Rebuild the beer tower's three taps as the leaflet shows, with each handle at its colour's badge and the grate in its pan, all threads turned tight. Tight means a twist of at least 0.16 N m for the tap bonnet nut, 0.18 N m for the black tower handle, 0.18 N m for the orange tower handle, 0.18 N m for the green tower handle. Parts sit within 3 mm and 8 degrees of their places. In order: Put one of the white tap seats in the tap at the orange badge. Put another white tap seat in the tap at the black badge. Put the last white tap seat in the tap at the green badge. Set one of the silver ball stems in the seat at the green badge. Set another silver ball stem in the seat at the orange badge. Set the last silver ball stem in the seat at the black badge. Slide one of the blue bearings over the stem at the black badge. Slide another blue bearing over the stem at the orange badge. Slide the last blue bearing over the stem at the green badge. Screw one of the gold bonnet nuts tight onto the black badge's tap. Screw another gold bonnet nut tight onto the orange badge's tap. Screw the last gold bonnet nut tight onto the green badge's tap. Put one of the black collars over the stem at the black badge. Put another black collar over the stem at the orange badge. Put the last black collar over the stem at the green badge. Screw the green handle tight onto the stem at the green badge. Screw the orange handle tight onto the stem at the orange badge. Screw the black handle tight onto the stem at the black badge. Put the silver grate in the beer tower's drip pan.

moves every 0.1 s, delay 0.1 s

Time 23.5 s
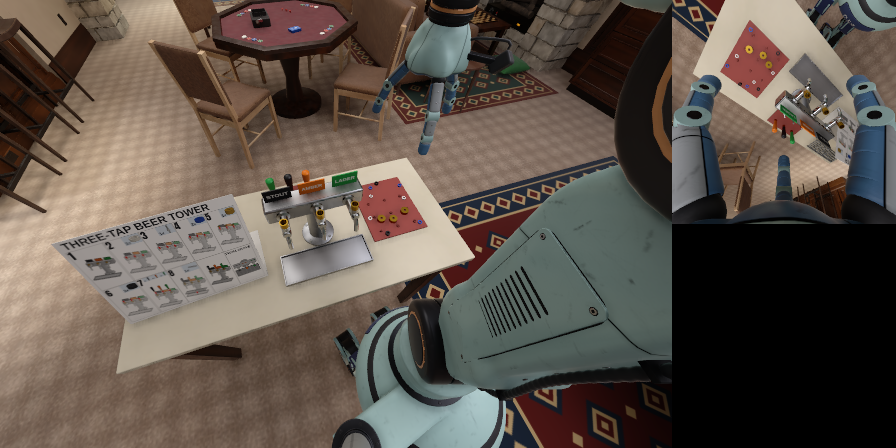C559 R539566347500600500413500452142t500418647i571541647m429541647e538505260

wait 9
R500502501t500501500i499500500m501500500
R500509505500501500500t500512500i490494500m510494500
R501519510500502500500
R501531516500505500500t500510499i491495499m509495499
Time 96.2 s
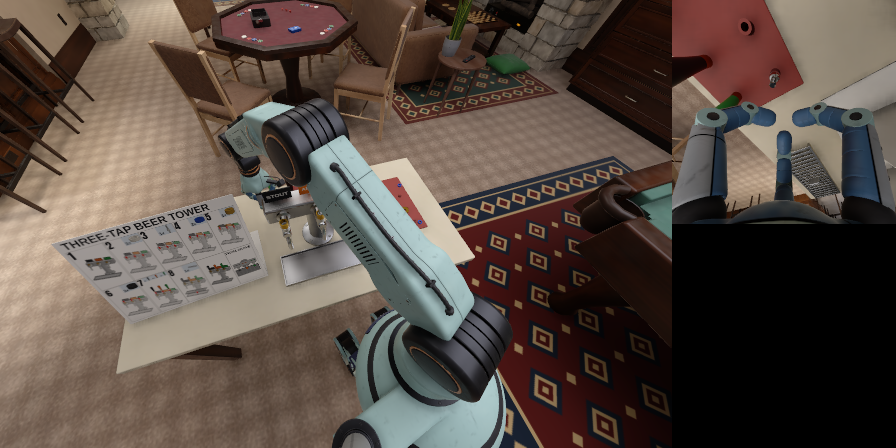C559 R435661371500600500433500426021t500481633i516510632m484510632e488557317

R499516497
R498521497
R498521497
R500519498
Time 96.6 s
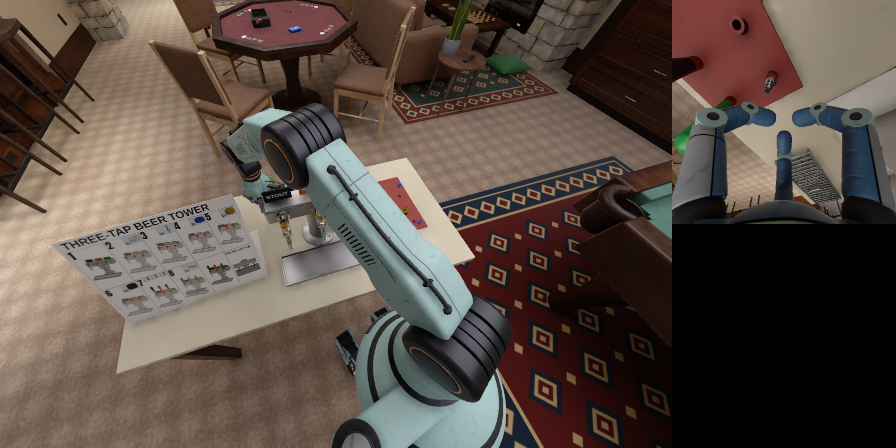C559 R434667370500600500433500426021t500481633i516510632m484510632e487560317

R500515499
R500511500
R500506501
hold
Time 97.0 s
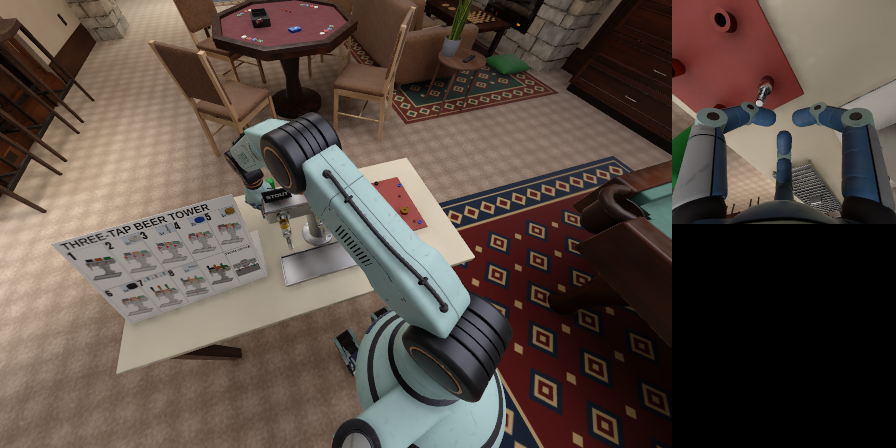C559 R434673370500600500433500426021t500481633i516510632m484510632e486563318

R500501500
Rt500505500i496497500m504497500
hold
Rt500505500i496497500m504497500
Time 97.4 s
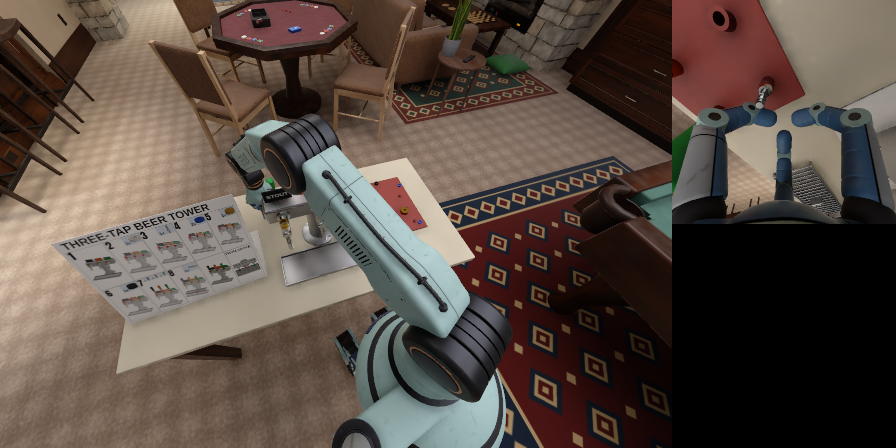C559 R434674370500600500433500426017t500484633i514508633m486508632e485564319

Rt500504500i496498500m504498500
Rt500504500i496498500m504498500
Rt500504500i496498500m504498500
Rt500505500i496497500m504498500
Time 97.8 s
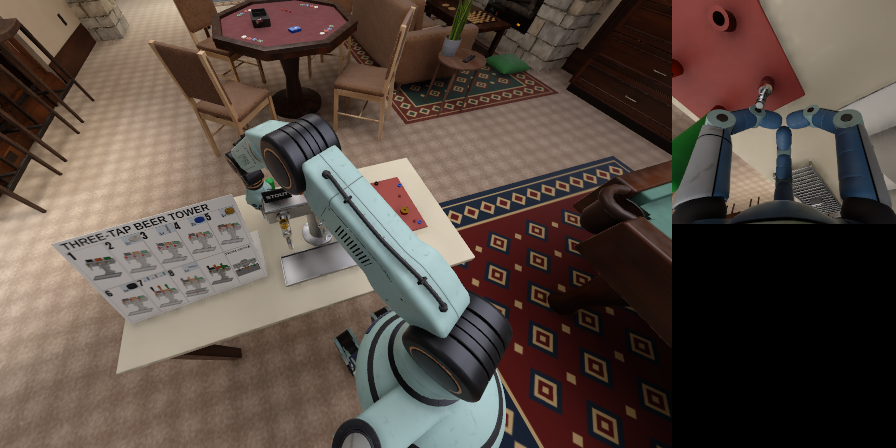C559 R434674370500600500433500426006t500489633i510506633m490506633e485564319

Rt500505500i496497500m504498500
Rt500505500i496497500m504497500
Rt500502498i497499498m502498498
Rt500504498i495497497m504497497
Rt500504497
Ri495497497m505497497
hold
Rt500500498i499499497m501499498
Rt500493499i505502498m495503499
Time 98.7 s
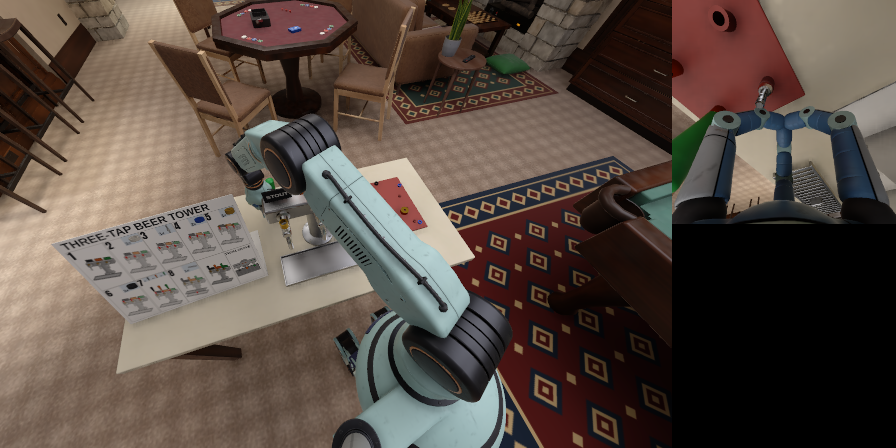C559 R434674370500600500433500426000t500493634i507504634m494504633e485564319

Rt500489500i509505499m491505499
Rt500490501m491505500
Rt500495500
Rt500498499
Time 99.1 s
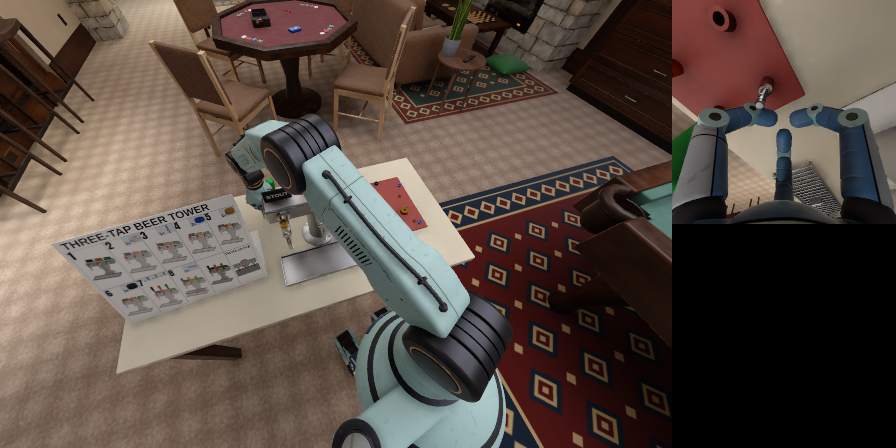C559 R434674370500600500433500426018t500482633i515508632m486508632e485564319

hold
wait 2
R500496500
R500490500
R500481500
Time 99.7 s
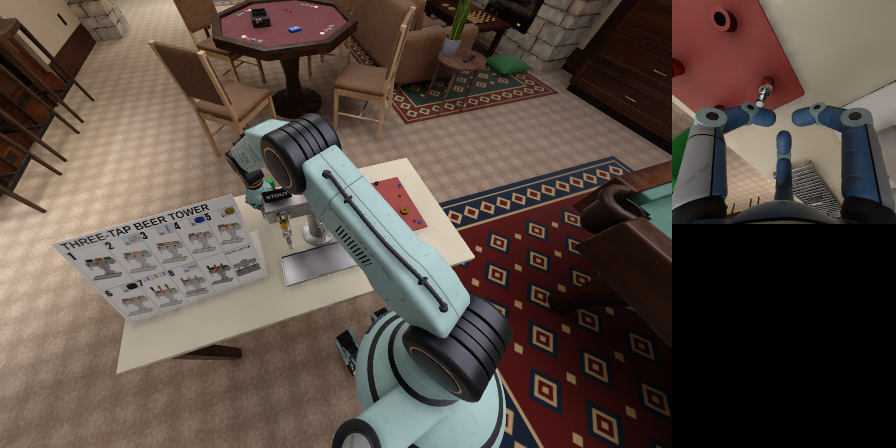C559 R434673370500600500433500426021t500481632i516509633m484509632e486563318

R500474500
R500474500
R500478500
R500487500
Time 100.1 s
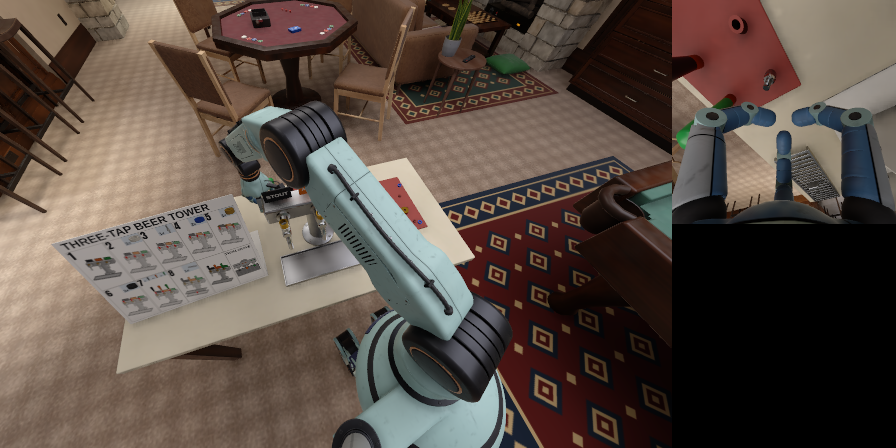C559 R434663370500600500433500426021t500481632i516509633m484509632e487558317

hold
hold
hold
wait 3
R506505502
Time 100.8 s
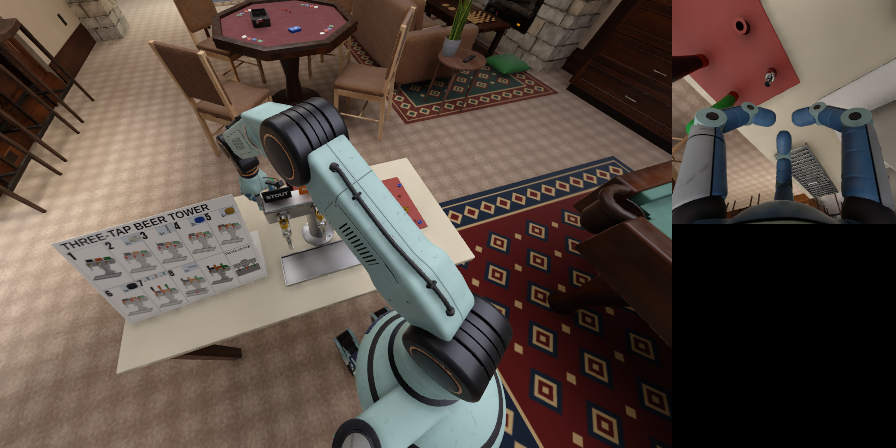C559 R434661370500600500433500426021t500481632i516509633m484509632e488556316

R512509505
R516512506
R516513506
R514516505
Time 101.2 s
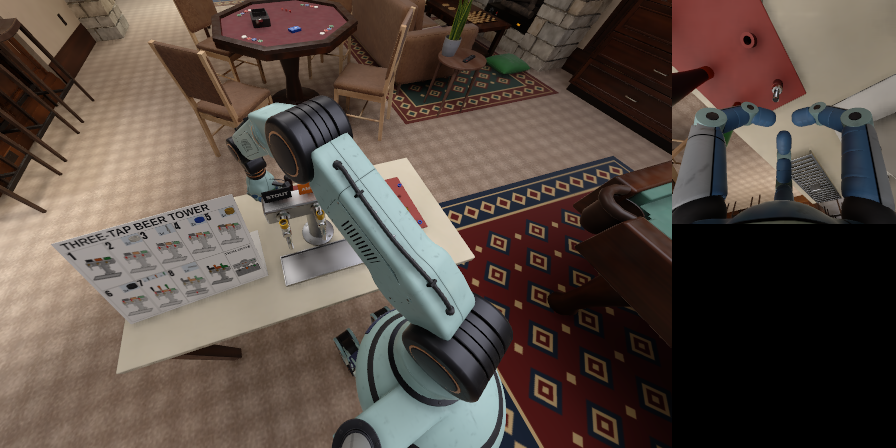C559 R439665372500600500433500426021t500481632i516509633m484509632e489556318

R510518504
R505517502
R502513501
R501509500
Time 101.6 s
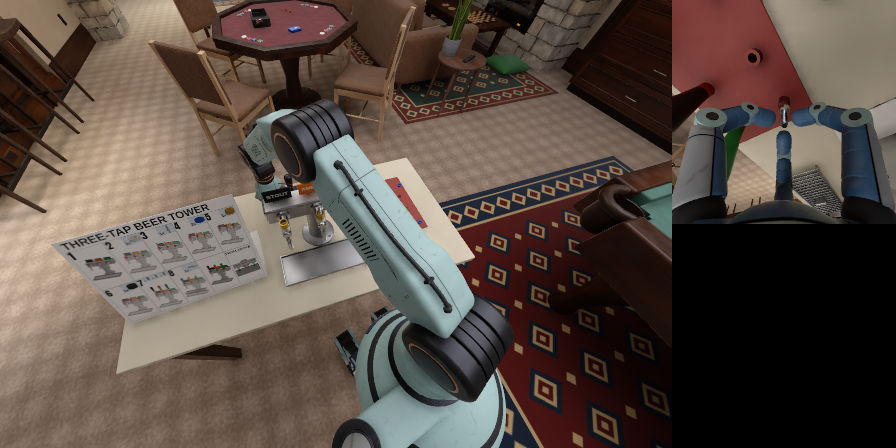C559 R443672373500600500433500426021t500481632i516509633m484509632e490559320

R500506499
hold
R500501500
Rt500506500i495498500m504498500
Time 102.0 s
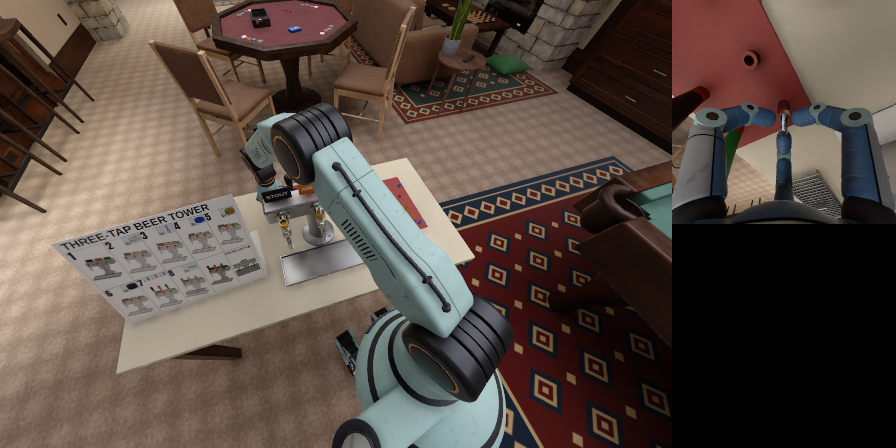C559 R443674373500600500433500426021t500481632i516509633m484509632e490560321

hold
Ri496497500m504498500
Rt500504500i496497500m504497500
Rt500504500i496497500m504497500
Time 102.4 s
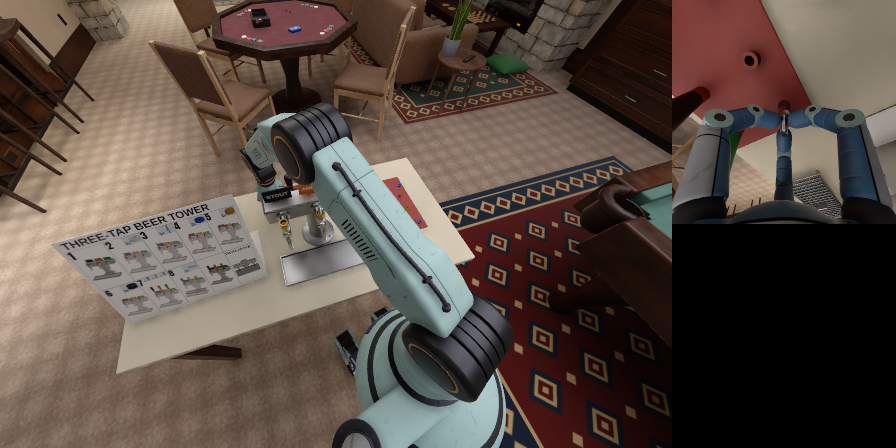C559 R443674373500600500433500426011t500487632i512507633m488507633e490560321

Rt500504500i495498500m504497500
Rt500504500i495497500m505498500
Rt500501499i498499498m502499498
Rt500502497i495497495m505498496
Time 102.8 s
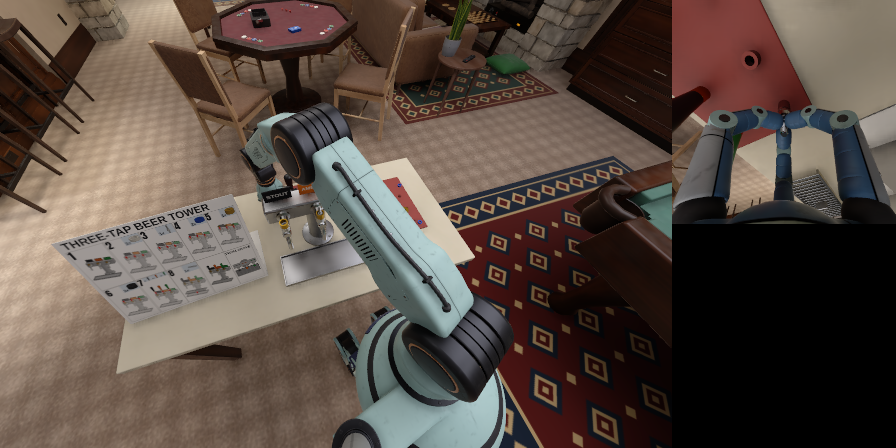C559 R443674373500600500433500426004t500491633i508505634m491505634e490560321

Rt500504496i493496493m507496494
hold
hold
R500493500
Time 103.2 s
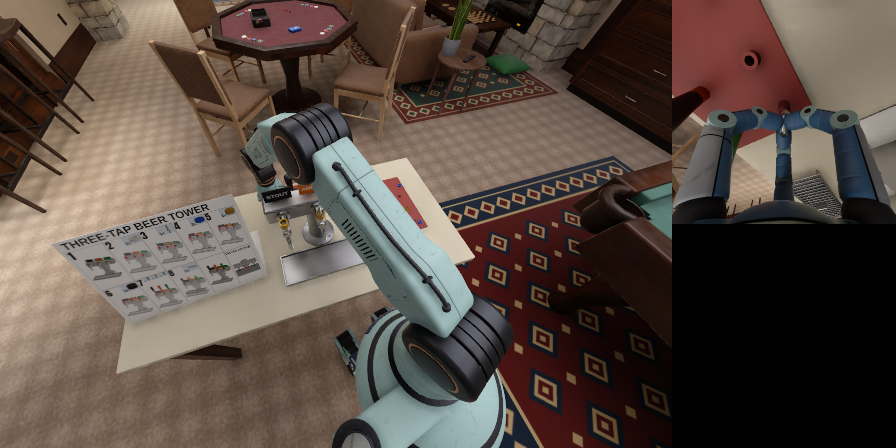C559 R443674373500600500433500426003t500491632i508504632m491505632e490560321

R500487500
R500480500
R500475500
R500463500
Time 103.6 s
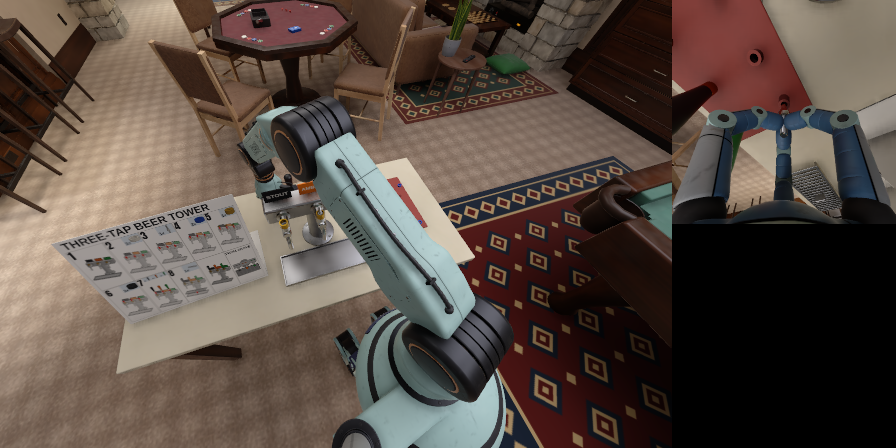C559 R443668373500600500433500426003t500491632i508504632m491505632e491557320

R500454499
R500447498500499500500
R501447497
R502446495
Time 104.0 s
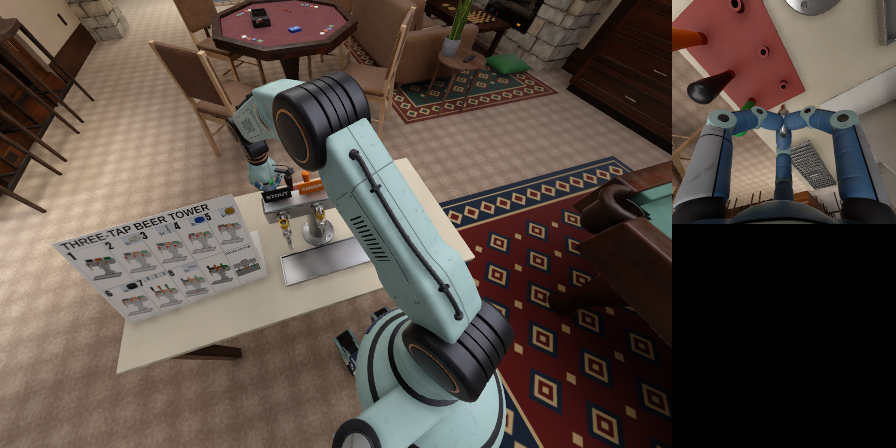C559 R443647373500600501433500426003t500491632i508504632m491505632e494547315

R503447493
R504447491
R506449488
R507451484499499500500
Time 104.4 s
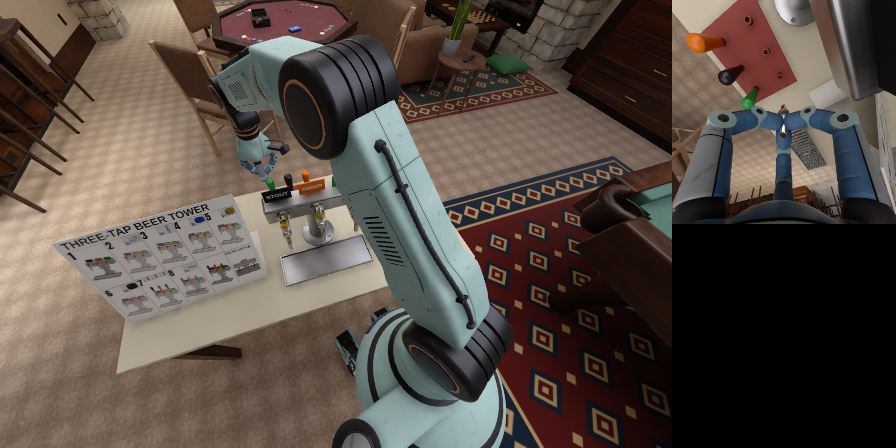C559 R445624369500600501433500426003t500491632i508504632m491505632e500536308

R509451479
R513456473
R516463467
R519475460
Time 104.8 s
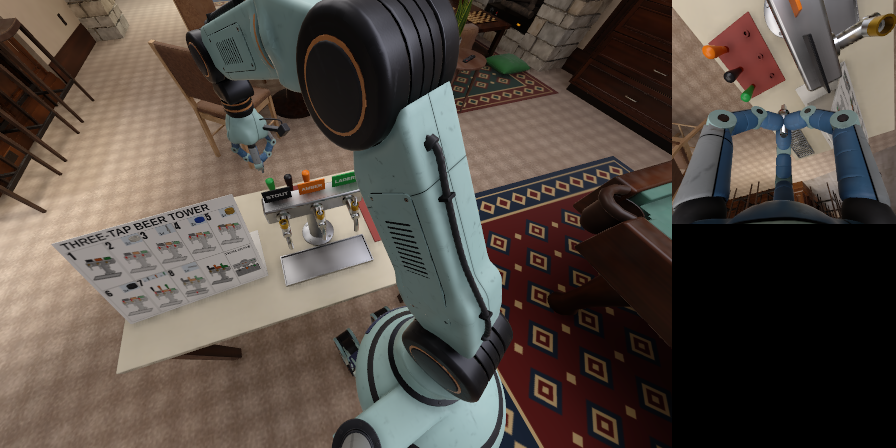C559 R450604359499600500434500425003t500491632i508504632m491505632e507524299

R521487454
R522502453
R522513454
R520522459499499499500
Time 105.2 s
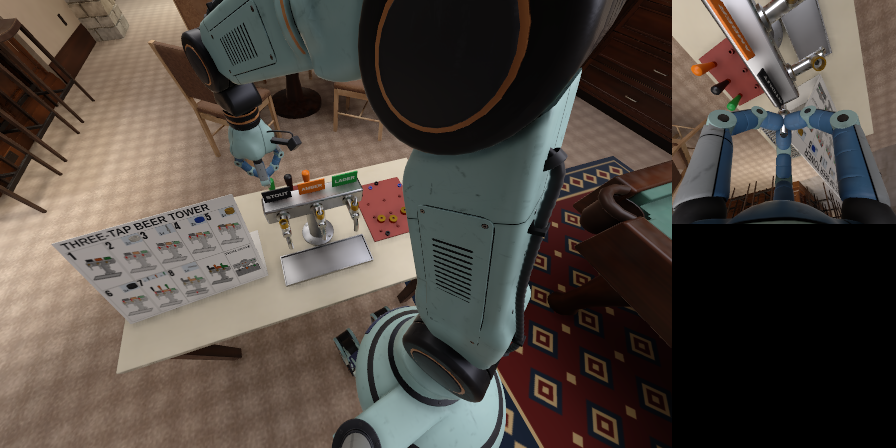C559 R459601339499600501434500425003t500491632i508504632m491505632e519513285

R517527464
R511525476
R506519488i494497496m506496495
R502510496
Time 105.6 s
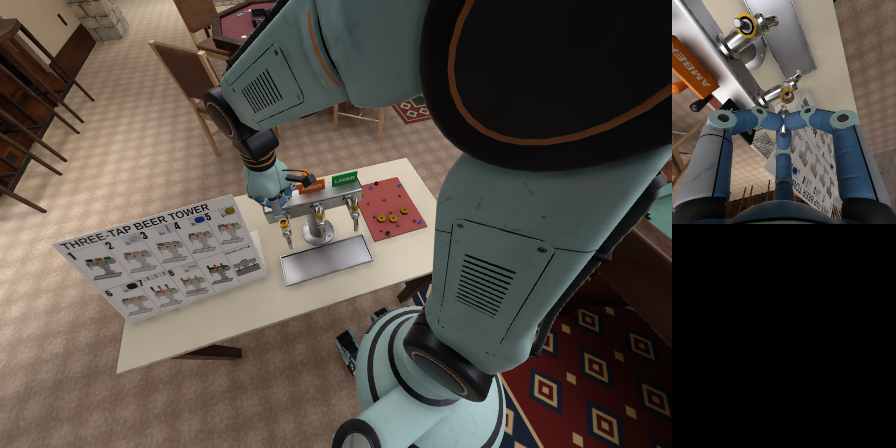C559 R465612326500600500434500425003t500491632i508504632m491505632e525509278

R501505498
hold
hold
hold
hold
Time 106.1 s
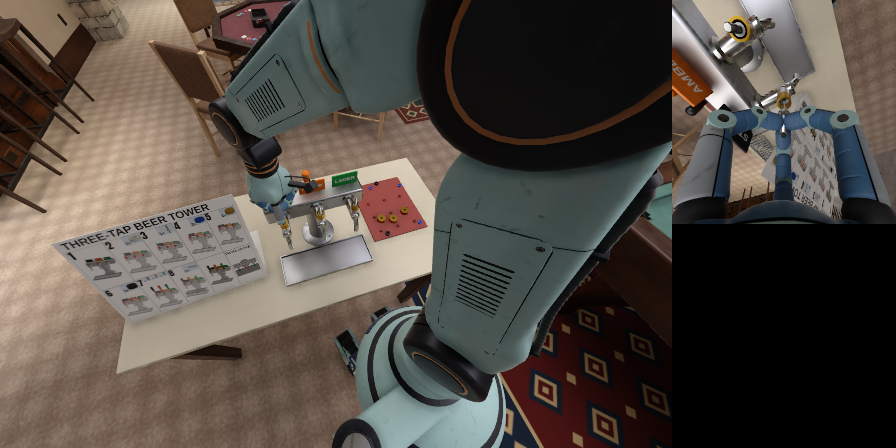C559 R465614325500600500434500425003t500491632i508504632m491504632e525509278

hold
R500501500
R500503500
R500505500
R500506501
R500506501
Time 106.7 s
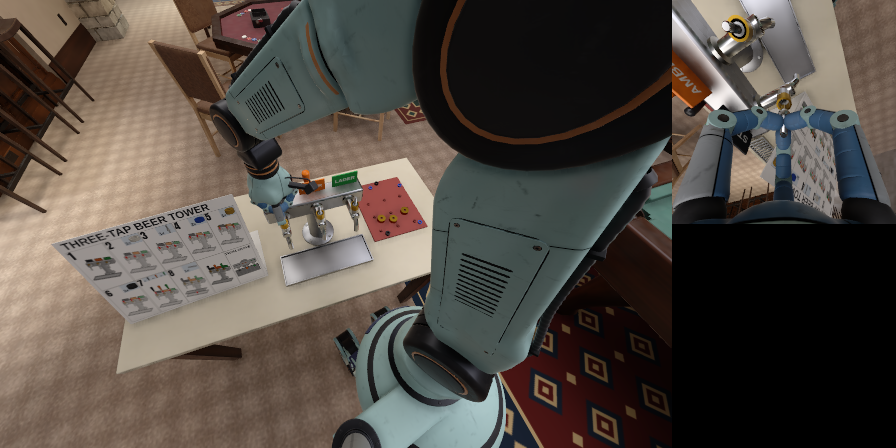C559 R465615325500600500434500425003t500491632i508504632m491504632e524510278

R500506500
R500505500
R500505500
R500505500
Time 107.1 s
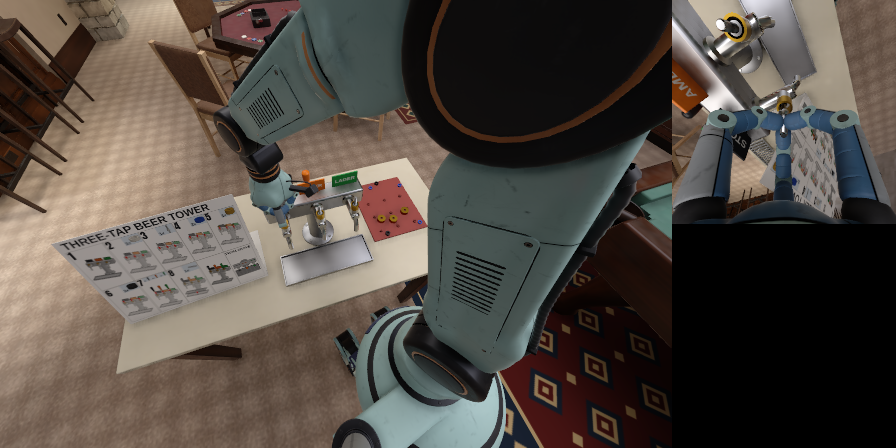C559 R465617326500600500434500425003t500491632i508504632m491504632e523510279

R500506500
R500506500
R500505500
R500505500
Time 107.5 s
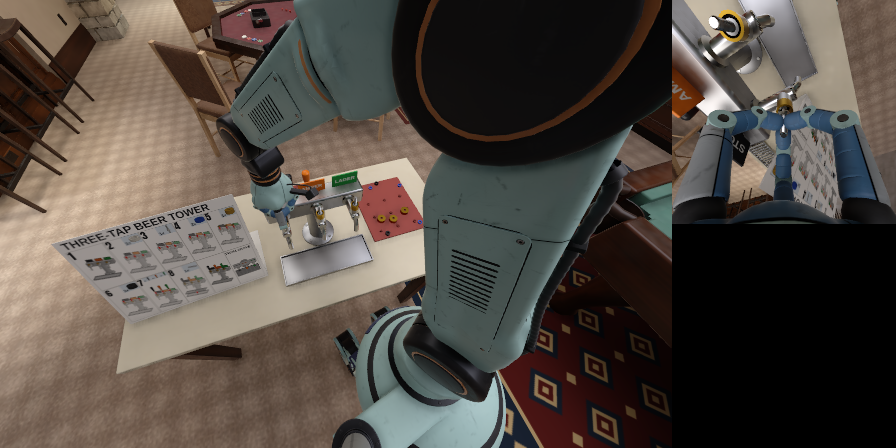C559 R465620326500600500434500425003t500491632i508504632m491504632e522511280

R500506500
R501506500
R500505500
R500504500
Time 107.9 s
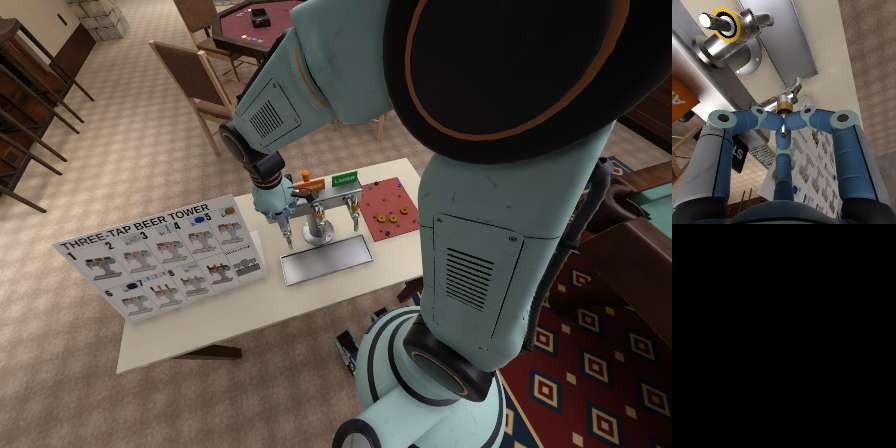C559 R465622326500600500434500425003t500491632i508504632m491504632e521511281

hold
hold
Rt500503498i496497498m505498497
R500499500t500501499i499499499m502499499
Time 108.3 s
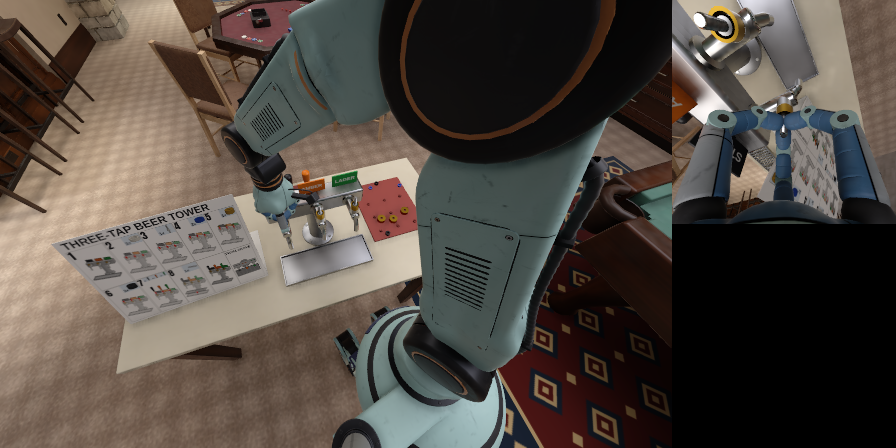C559 R465623326500600500434500425003t500491632i508504632m491504632e521511281

Rt500499500i501501500m499500500
Rt500497500i502502500m497501500
Rt500495500i504503500m496502500
Rt500491500i508505500m492505500
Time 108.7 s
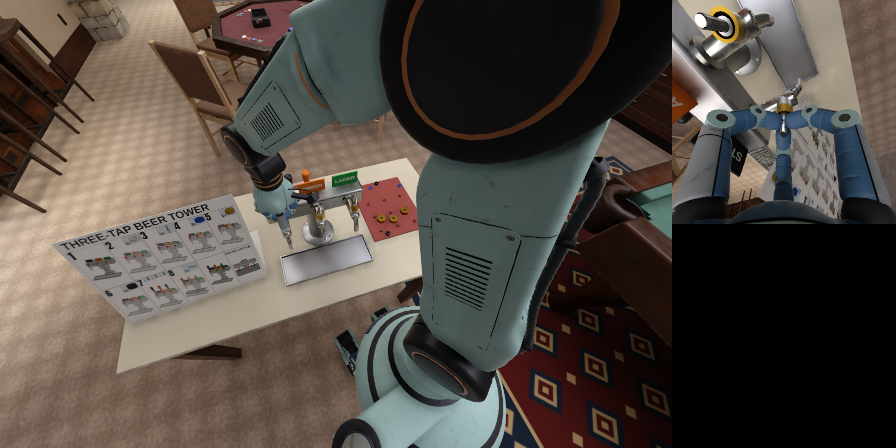C559 R465623326500600500434500425007t500489632i510505633m490505632e521511281

Rt500493500m494504500
Ri504503500m497503500
R500499500t500498500i502502500m498502500
R500490500i501501500
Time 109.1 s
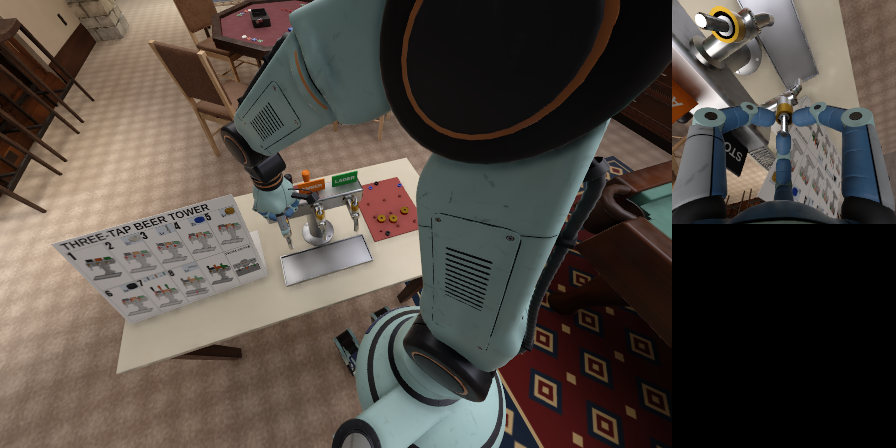C559 R465623326500600500434500425023t500481632i517509632m483509632e521511281

R500478501
R505470506500501500500
R511467513500503500500
R518473527500506500500t500500501
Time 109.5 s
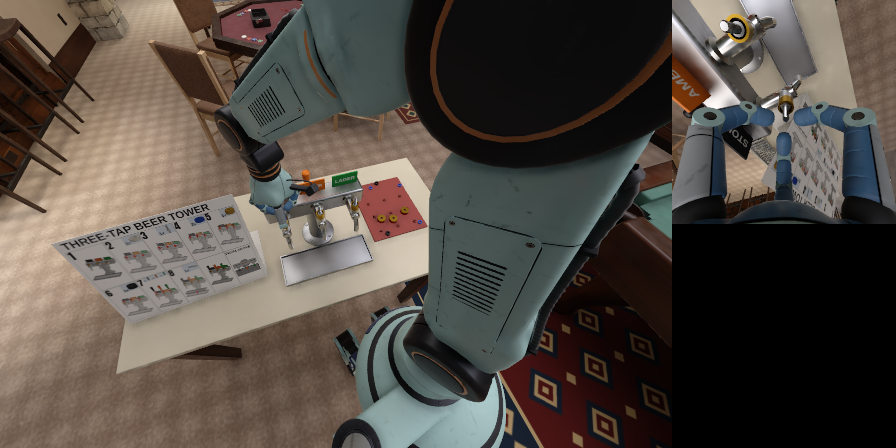C559 R466615327500600500434500425025t500480632i518510633m482510632e525510279

R523482540500508500500
R524492548500509500500
R523499552500510499500
R522504552501511499500
